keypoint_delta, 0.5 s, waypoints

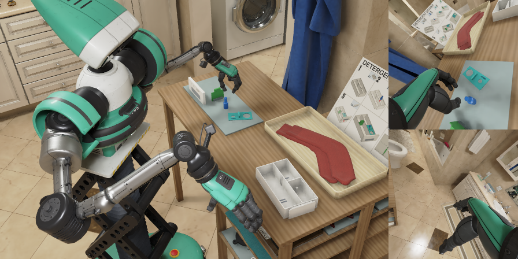R 38 807 685, 0 100 0, 92 0 -40, 96, tips 15 -12 123, 21 106 124, 4 106 125, -13 107 122, -28 104 102. L 82 1091 1643, 1 100 -1, -96 1 27, 25, tips 15 -27 124, 23 -66 125, 6 -67 125, -10 -40 65, -21 -39 59. Base. Camera 1196, -4 62 78, 100 7 0

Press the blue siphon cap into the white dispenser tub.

R501500501500501499500501499 L482538494504500499496500501t500498500i500502500m500502501r500500501l500500501 B500500499
